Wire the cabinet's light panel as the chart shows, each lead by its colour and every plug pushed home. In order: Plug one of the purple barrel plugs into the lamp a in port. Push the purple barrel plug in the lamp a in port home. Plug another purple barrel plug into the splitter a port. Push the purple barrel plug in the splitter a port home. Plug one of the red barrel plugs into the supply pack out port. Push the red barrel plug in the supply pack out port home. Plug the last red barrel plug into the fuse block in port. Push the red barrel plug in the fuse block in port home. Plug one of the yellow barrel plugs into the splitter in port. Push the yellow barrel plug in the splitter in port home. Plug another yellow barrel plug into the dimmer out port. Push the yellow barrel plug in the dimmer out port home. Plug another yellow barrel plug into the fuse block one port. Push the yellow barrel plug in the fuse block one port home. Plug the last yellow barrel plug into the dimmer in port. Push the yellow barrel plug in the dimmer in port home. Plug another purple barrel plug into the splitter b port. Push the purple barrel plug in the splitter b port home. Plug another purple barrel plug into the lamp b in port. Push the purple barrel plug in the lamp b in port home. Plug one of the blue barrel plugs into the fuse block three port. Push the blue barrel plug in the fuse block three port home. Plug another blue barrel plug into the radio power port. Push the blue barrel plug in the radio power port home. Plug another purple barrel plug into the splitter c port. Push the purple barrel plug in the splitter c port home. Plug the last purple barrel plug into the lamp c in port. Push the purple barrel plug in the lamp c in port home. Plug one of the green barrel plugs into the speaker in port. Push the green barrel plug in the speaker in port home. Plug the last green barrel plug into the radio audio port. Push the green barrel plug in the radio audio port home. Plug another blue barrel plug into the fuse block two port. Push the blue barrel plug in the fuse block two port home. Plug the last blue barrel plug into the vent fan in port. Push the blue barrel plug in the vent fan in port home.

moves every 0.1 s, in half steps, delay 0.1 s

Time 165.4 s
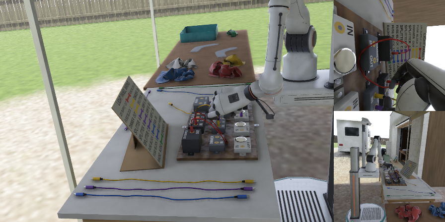C521 R543650607479565573403494477010t524544655i525590656m509562605r486557594l470555585e612512606

R507428482472516516500
R501432494475520516500
R496436505475524516500
R488450521478526514500
R480464537481530511500
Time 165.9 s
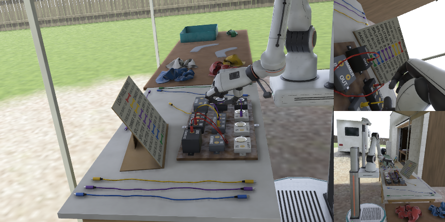C521 R544631603479581555403475500010t524544655i525590656m509562605r486557594l470555585e623502621

R473482547485532511500
R471494551489534508500
R470500557490536507500
R470502557491536509500
R474504556493536510500
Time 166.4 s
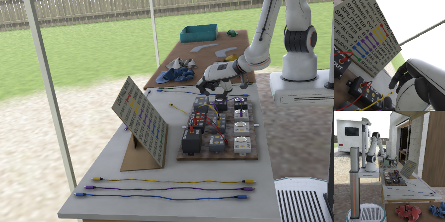C521 R537628615489587548411470533010t524544655i525590656m509562605r486557594l470555585e621501626

R471506556493536510500
R471506556493536510500
R473504554493534510500
R473504554493534510500
R474506556494534512500
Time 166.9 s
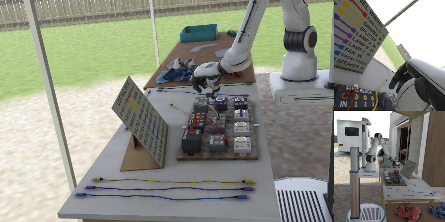C521 R529630630497590543430467564010t524544655i525590656m509562605r486557594l470555585e612503626

R473504554494534512500
R475504553494536512500
R475506553494534512500
R473508554495534514500
R474506556495534514500
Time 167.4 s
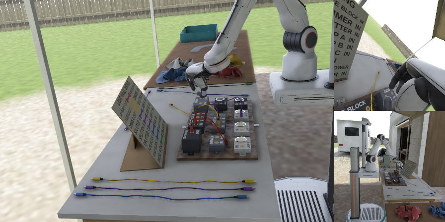C521 R522632644500593537459466585010t524544655i525590656m509562605r486557594l470555585e603507627

R475506553495534514500
R474506556495536514500
R475506553495534514500
R475508553496532515500
R474510556496534515500
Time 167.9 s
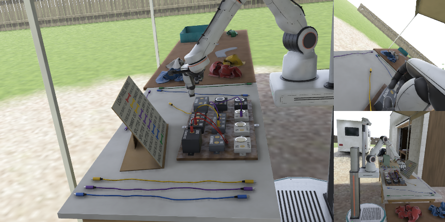C521 R514635658500595532494468595010t524544655i525590656m509562605r486557594l470555585e593512631

R474510556496534515500
R472510557496534515500
R475510553496534515500
R473510554497534517500
R476512555497534517500
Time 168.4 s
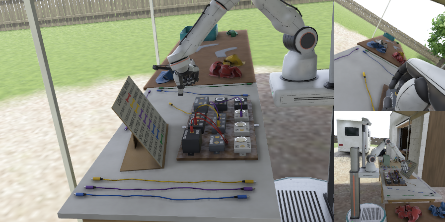C521 R506638673497596529530474592010t524544655i525590656m509562605r486557594l470555585e582519637

R476512555497532517500
R474512556497532517500
R473514554499532516500
R473516554500532517500
R473518554499532518500
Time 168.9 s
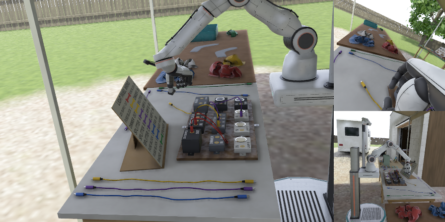C521 R498642687492595529561482577010t524544655i525590656m509562605r486557594l470555585e573528645

R472518557499534518500
R472520557499534518500
R473524554499532518500
R475530550497528517500
R480542544498524514500
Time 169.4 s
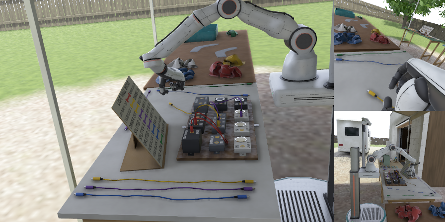C521 R491647701486594532582493556010t524544655i525590656m509562605r486557594l470555585e565540654

R486548532500516510500
R493542520500508507500
R498528507500502503500
R501514502
hold
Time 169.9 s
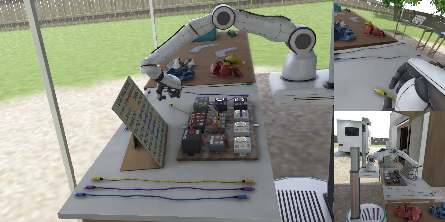C521 R487659709484593533590499544010t524544655i525590656m509562605r486557594l470555585e560551659

hold
hold
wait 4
R502498499
hold
hold
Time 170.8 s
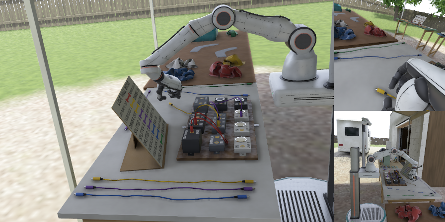C521 R487659708484593533590500545010t524544655i525590656m509562605r486557594l470555585e560552659

R503498500
R506510508
R511528522
R514544532
R516548535500502503500
R514538527
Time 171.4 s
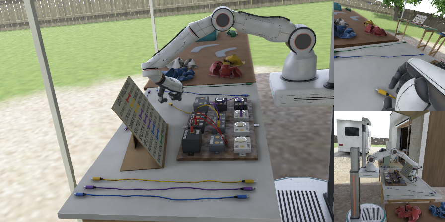C521 R488665712484593533590499544010t524544655i525590656m509562605r486557594l470555585e559554661

R509522513
R505512504
R503510500
R503508500
hold
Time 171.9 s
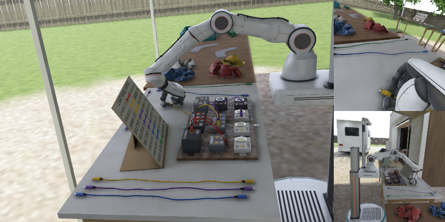C521 R490672716483593533590500544010t524544655i525590656m509562605r486557594l470555585e558557663

hold
R503502500
R503504500t500499500
hold
R503504500
hold
Ri499500501
Rt500502501i500498501
Rt500504501i500496501
hold
Rt499504500i500496500
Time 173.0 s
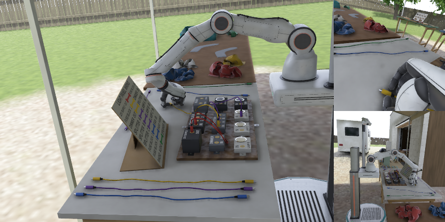C521 R490672716483593533590501544007t525546654i525587656m509562605r486557594l470555585e558557663

Ri500495500
Rt499502500
Rt499502501i500496501
Rt499503501i500496501
Ri500496500
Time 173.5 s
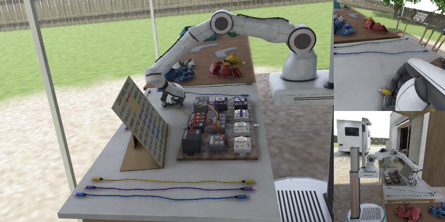C521 R490672716483593533590501544001t525550654i526582657m509562605r486557594l470555585e558557663

Rt500504500i501495500
Rt500501499i501498499
Rt500504497i501495497m500500497r500501497l501501497
Rt500508496i501492495m500500495r500500496l501501496
Rt500509496i501491495r500500496
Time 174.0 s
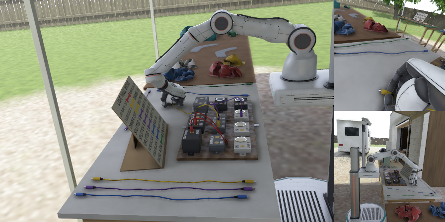C521 R490672716483593533590501544000t525551653i526579656m509562603r486557592l470556583e558557663

Rt501509497m500500495r500500496l501501496
Rm500500496r500500496
Rm500500496r500501496l501501497
R503502500t501509497m500500496r500501496l500501497
Rm500500496r500501496l500501497
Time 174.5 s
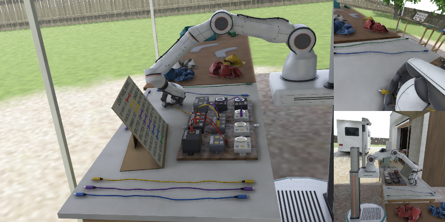C521 R490672716483593533590501544000t525552653i526578655m509562597r486557587l470557578e558557663

R503498500m500500496r500501496l500501497
R503494500m500500496r500501496l500501497
R503488500
R503480500t500506498i501494498m500501497r499502498l500501498
R503474498t500503499i500497499m500502498
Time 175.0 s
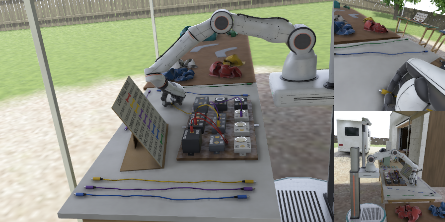C521 R490671716483593533590501544000t525552654i526578656m509562590r486559581l469559573e558557663

R505472494r499502499
R506474491r500502499
R506476491i501496498
R505486496
hold
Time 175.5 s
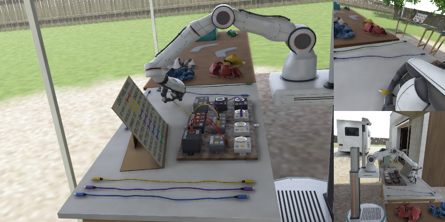C521 R491664714483593533590501544000t524552654i526579656m509564589r486561579l469560572e560551662

hold
hold
R506486491497502502500
R509472481489506505500t501505498
R514450468481510511500i501495498
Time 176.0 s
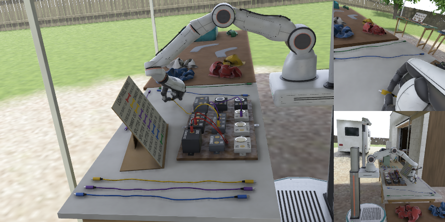C521 R491664714483593532590501543000t524552654i526579657m509564589r486561579l469560572e561550662

R519438459475514513500t501506497i501494497
R520428453472516516500t501507497i501493497
R522428452470516517500t501508496i501492496
R522426449469516518500t502509496i502491496
R522428449469516518500t502510496i502490495
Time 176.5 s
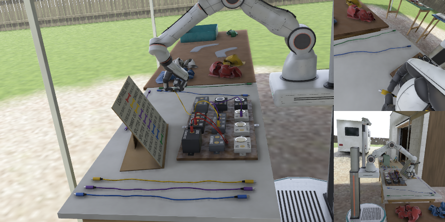C521 R495646700471595513593525527000t525552654i526578656m509564589r486561579l469560572e572530662

R523426451470516520500
R523428451470516520500t501511495
R522428449470516520500
R522428449470516520500
R524428448471516518500
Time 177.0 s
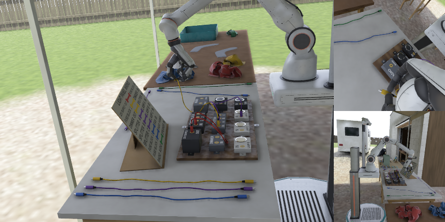C521 R499628686455589496589545506000t525552654i527578656m509564589r486561579l469560572e590512661

R524428445471516521500
R525432442471516521500
R525432440471516521500
R527436436470514520500
R530440429470514520500
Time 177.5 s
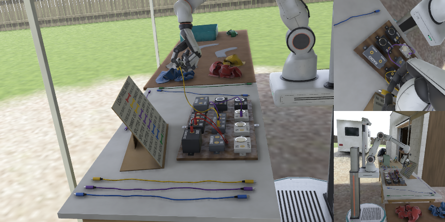C521 R505608669435574483576561476000t525552654i527578656m509564589r486561579l469560572e611501658

R532446425471514518500
R532452422473512517500
R533460419472510516500
R534466414471508514500
R534474414469508512500
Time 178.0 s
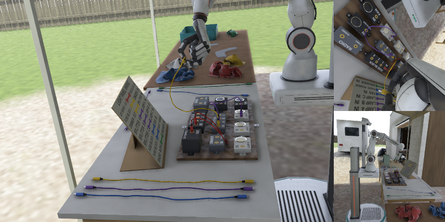C521 R512594647421557477560563451000t525552654i527578656m509564589r486561579l469560572e632495652

R534480414470508510500
R536486410470506507500
R534492411472504506500
R534498411471504504500
R535504412473504500500
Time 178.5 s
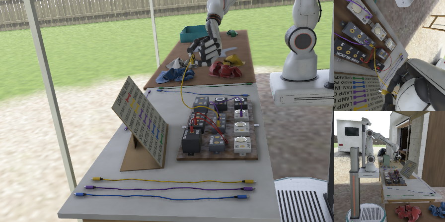C521 R520590623415544471551552431000t525552654i527578656m509564589r486561579l469560572e647495649

R535514412472504496500
R532524415472504493500
R531536423476504488500
R530550426478504484500
R526562437480508480500
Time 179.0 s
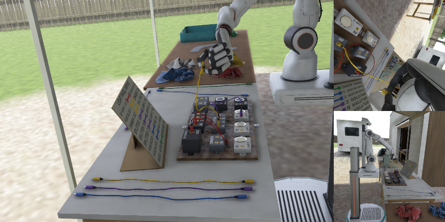C521 R528596600416544467548531418000t525552654i527578656m509564589r486561579l469560572e650495650

R522572449481510477500
R519578459484512475500
R517586465488516474500
R513590471491518474500
R512592476493518473500t502511495
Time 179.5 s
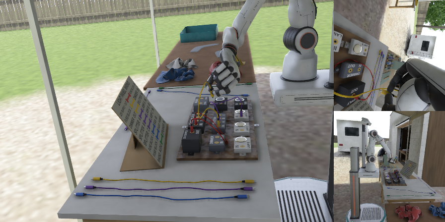C521 R533615588422556471542511410000t525552654i527578656m509564589r486561579l469560572e634495648

R510590480496518474500
R507584482499516478500
R505580486500514483500
R502574489501510487500
R500564493500504493500
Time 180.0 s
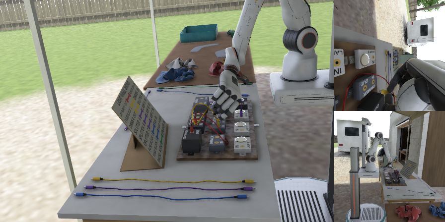C521 R535640583432571482527501404000t525552654i527578656m509564589r486561579l469560572e613500641

R496554495
R496540498
R497526500500500500500
R501510502
Rt502508497i501494497
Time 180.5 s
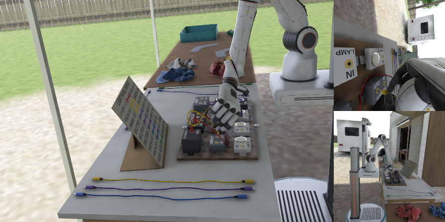C521 R534653582434574483525500403000t525552654i527578656m509564589r486561579l469560572e600506636

Rt502505498i500496498
hold
hold
hold
R493502498
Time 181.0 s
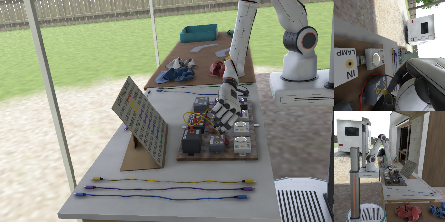C521 R534653582434573483525500403000t526552654i526578657m509564589r486561579l469560572e600507636

R485506496
R485508493
R492508493
R496506495
R498504497
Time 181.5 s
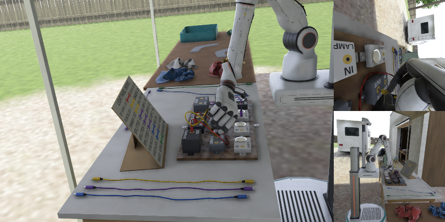C521 R531655580434573483525500403000t526552654i526578657m509564589r486561579l469560572e597508635

R499504498
R502506499500500503500t501507497i501494497
R512500503495500514500t501508497i501493497
R524496510492500526500i502492496
R529496513491500531500t502510496i502491495
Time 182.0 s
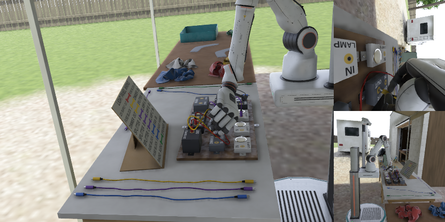C521 R531656580430569482525500403000t525553654i526578657m509564589r486561579l469560572e595510634

R527498513491500531500t502510495i502490494
R515502511495500521500
hold
hold
hold
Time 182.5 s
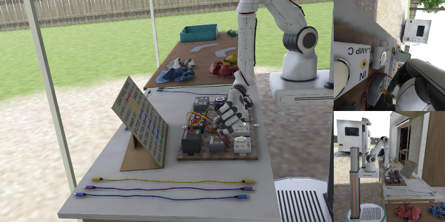C521 R535655581419554479525500403000t526553654i526578657m509564589r486561579l469560572e590513632

hold
hold
R502500503
R502496503
R502492503
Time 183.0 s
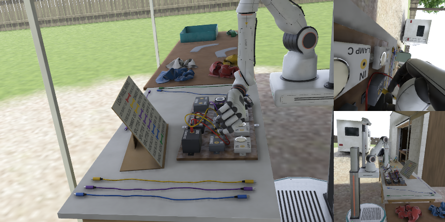C521 R535655582419555479525500403000t526553654i526578657m509564589r486561579l469560572e591513632

R502490503t500509496i502491496
R505488506502500493500t500506498i501494498
R505486511504500485500t500505498i501495498
R504490509
R504496505t500506497i501493496
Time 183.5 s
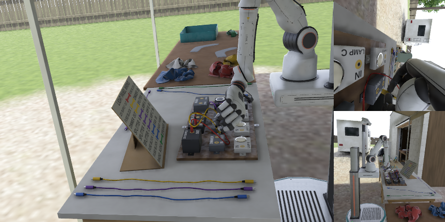C521 R536652583423560480525500403000t526553655i526578657m509564589r486561579l469560572e595510634

Rt500505498i501495497
hold
hold
hold
R492502499
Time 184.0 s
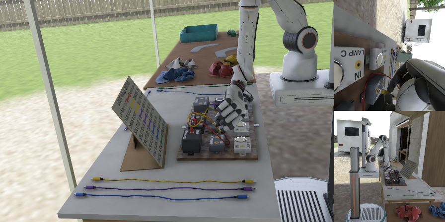C521 R536652583423560480525500403000t526553655i526578657m509564589r486561579l469560572e596509635

R483506497
R484508495
R491508494
R495506494
R498504497
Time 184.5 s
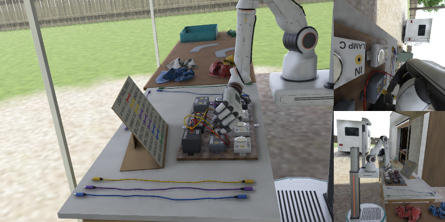C521 R533654582423560480525500403000t526553655i526578657m509564589r486561579l469560572e593511634

R499504498
R500504500
R507500502500500503500
R514498505498500507500t501506497i501494497
R519498509497500510500t501507496i501493496
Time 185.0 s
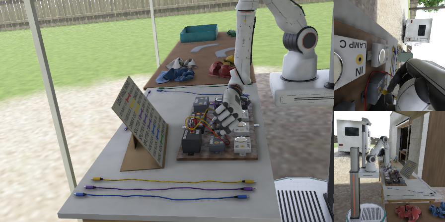C521 R532655581422559480525500403000t525552655i526578657m509564589r486561579l469560572e592512633

R519500509497500510500t501508496i501492496
R512502506t502509495i502491495
R506504505t502511495i502490494
Ri502489494
R502502503
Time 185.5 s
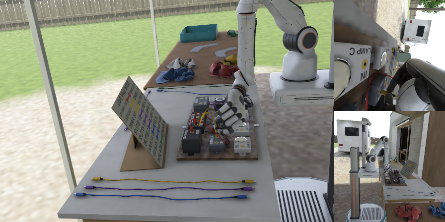C521 R535655582419555479525500403000t525553655i526578657m509564589r486561579l469560572e590514632

hold
hold
hold
R505504504
R506504505
R506506505
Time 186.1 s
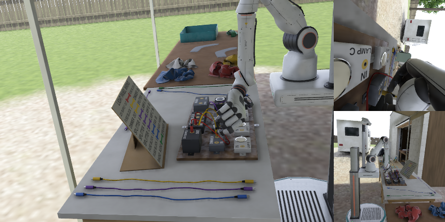C521 R535655582419555479525500403000t525553655i526578657m509564589r486561579l469560572e590514632

R504508505
R502508503
hold
hold
hold
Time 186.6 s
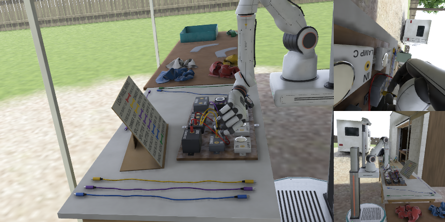C521 R535656582419555479525500403000t524553655i526579657m509564589r486561579l469560572e589514632

R501500502t503513494i502487493
Rt503512494i503488493
Rt501504498i501496498
Rt500499500i500501500
Rt500498500
Rt500497500i499502500
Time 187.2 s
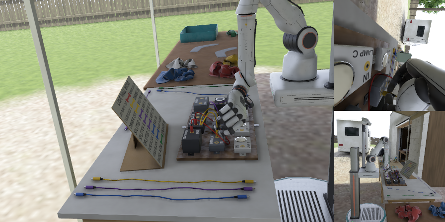C521 R536656582419555479525500403000t524552655i526579657m509564589r486561579l469560572e589514632

R500498503t500497500i499503500
Rt500495500i499507500m500499503r500499502l500499502
Rt500498500m500499508
Rm500499508r500497508l501497507
Rm500500509r500498505l502496506
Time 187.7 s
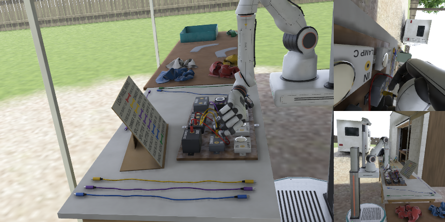C521 R535656582419555479525500403006t524547655i525586657m509563594r486560581l469559574e589514632

Ri500499499m500500504r500498509l501498507
R498498501i500499499m500500503r500499507l500499506
R493498500m500500503r500499506l500501504
R490498500l501500503
R492498499m499500503
